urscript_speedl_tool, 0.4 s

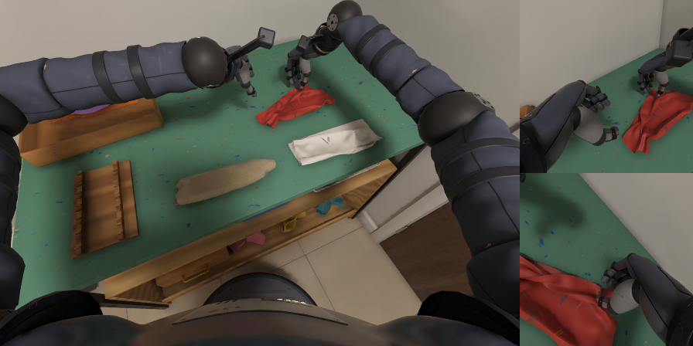R 115 444 606, 3 100 -6, -60 7 80, 23, tips 15 28 124, 21 66 125, 4 66 126, -12 67 122, -28 69 109. L -23 358 487, 37 89 26, 20 20 -96, 42, tips 15 -18 125, 21 -76 125, 4 -75 125, -12 -76 122, -27 -78 109. Base. Head 0 58. Camera 1260, 0 85 53, 100 0 0

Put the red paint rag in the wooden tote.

speedl(in_tool([0.005, 0.003, 0.038, 0.01, -0.01, -0.16]), a=5) # right
rq_move(193) # right
set_thumb([0.000, 0.000, 0.000]) # right
set_index([0.000, 0.000, 0.000]) # right
set_middle([0.000, 0.000, 0.000]) # right
set_ring([0.000, 0.000, 0.000]) # right
set_little([0.000, 0.000, 0.000]) # right
speedl(in_tool([0.000, 0.000, 0.000, 0.00, 0.00, 0.00]), a=5) # left
rq_move(141) # left
set_thumb([0.000, 0.000, 0.000]) # left
set_index([0.000, 0.000, 0.000]) # left
set_middle([0.000, 0.000, 0.000]) # left
set_ring([0.000, 0.000, 0.000]) # left
set_little([0.000, 0.000, 0.000]) # left
set_base([0.000, 0.000, 0.000])
set_head([0.00, 0.00])
